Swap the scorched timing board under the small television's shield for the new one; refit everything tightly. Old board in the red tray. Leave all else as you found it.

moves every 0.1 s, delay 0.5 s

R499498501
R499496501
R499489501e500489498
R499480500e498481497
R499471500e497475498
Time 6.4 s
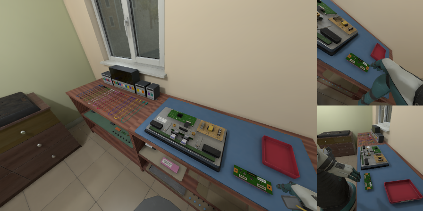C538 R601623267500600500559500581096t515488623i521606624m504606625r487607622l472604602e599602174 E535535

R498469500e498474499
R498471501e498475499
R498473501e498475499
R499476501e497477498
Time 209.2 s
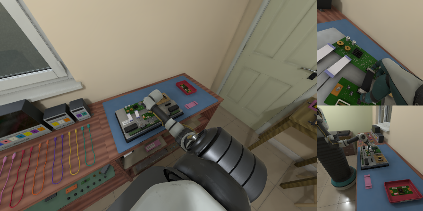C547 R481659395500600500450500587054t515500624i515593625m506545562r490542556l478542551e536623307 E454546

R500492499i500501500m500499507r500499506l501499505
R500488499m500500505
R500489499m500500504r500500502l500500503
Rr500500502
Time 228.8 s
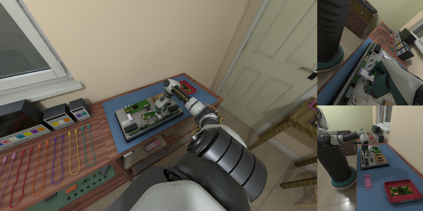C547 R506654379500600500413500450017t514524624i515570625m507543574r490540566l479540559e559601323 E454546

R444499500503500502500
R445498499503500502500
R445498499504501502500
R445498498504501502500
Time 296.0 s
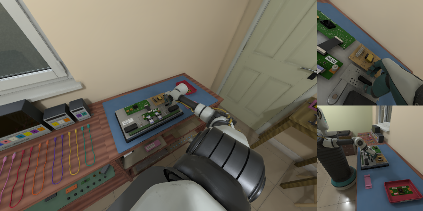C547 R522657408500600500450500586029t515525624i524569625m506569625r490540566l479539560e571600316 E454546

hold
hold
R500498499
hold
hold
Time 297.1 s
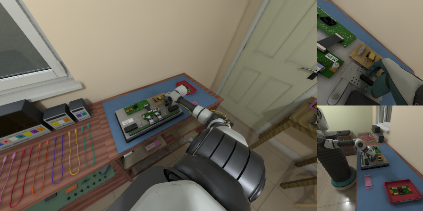C547 R522661409500600500450500586029t515525624i524569625m506569625r490540566l479539560e568603315 E454546

Rt500504500i500495500m500495500
Rt500504500i500495500m500495500
Rt500503499i499498499m500499499
Rt501510497i499496498m500497498r500501498l500500498
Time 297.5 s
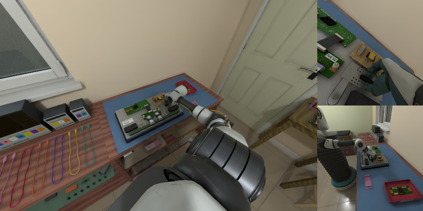C547 R522661409500600500450500586016t515531624i524562625m506562625r490540566l479539560e568603315 E454546

Rt502516494i498494497m500494496r500500497l500500497
Rt502518494i498492497m499492496
Rr500500497l501500497
Ri499491497r500500497
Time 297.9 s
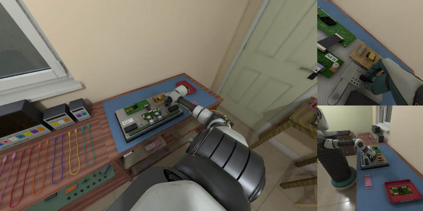C547 R522661409500600500450500586010t515533625i524558626m506558626r490540566l479539560e568603315 E454546

R499491499i499491497l501501498
R499478499r499500497l500500498
R495468496
R487466488r500500497l500500498
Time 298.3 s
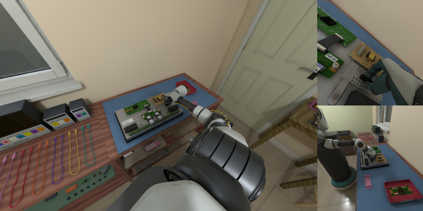C547 R522661409500600500450500586008t515535624i523558625m506558625r491540564l479539557e568603315 E454546

R474474479
R461485470
R453495465t501516494r500501498l500501499
R450498462
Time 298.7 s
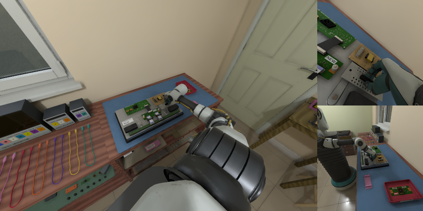C547 R522656409500600500450500586008t515535624i524558625m506558625r490540560l479539554e570601316 E454546

R451499463
R452499464r499501499l500501499
R459502470
R472506479
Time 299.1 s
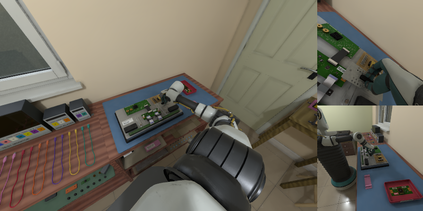C547 R511648400500600500450500586008t515535624i524558625m506558625r491540558l479540553e573598316 E454546

R486508489m500492497r500502499l500501500
R495505495
hold
R500499499
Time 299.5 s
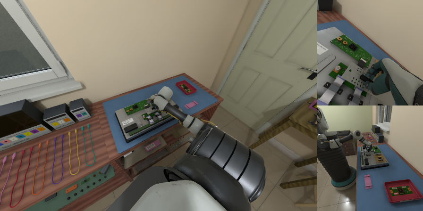C547 R492648387500600500450500587008t515535624i524558625m506558625r490541557l478541551e560614308 E454546

hold
R499499499
R499501499500501500500
R499504499500503500500
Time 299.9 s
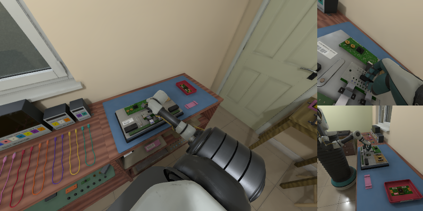C546 R487651383500600500450500587008t515535624i524558625m506558625r490543556l478542551e551621303 E454546

R499507499
R500508499
R500505499
hold
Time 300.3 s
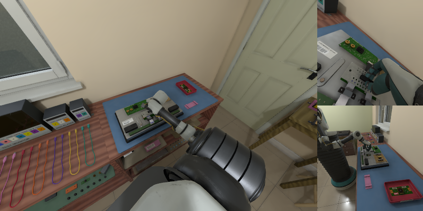C547 R487651383500600500450500587008t515535624i524558625m506558625r490543556l478542551e551622303 E454546

hold
Rt502512496i499494498m500494497
Rt500504499i499498499m500498499
Rt500499500i500501500m500501500
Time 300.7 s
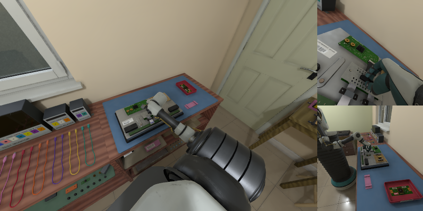C547 R487655383500600500452500588008t515535624i524558625m506558625r490543556l478542551e550623302 E454546

Rt500497500i500503500m500503500
Rt500495500i500505500m500505500
Rt500487500i500514500m500514500r500498504l501498503
Rt500489500i500512500m500512500r500499504l500499503
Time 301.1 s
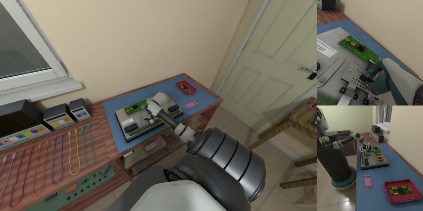C546 R487655383500600500452500588008t515534624i524558625m506558625r490543556l478542551e550623301 E454546

Rt500493500m500508500r500498507l500499504
Rl500499502
Rr500500504l501498504
R499497499r500500502
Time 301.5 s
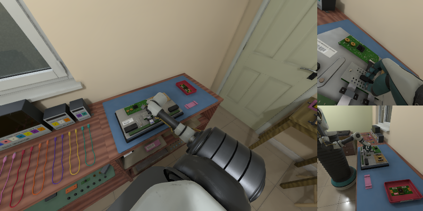C546 R487655383500600500452500588016t515530624i524562625m506562625r490543556l478542551e550623302 E454546

R498488500r500500502l501499504
R493478501l500500502
R477479504r500500502
R459487507500499500500
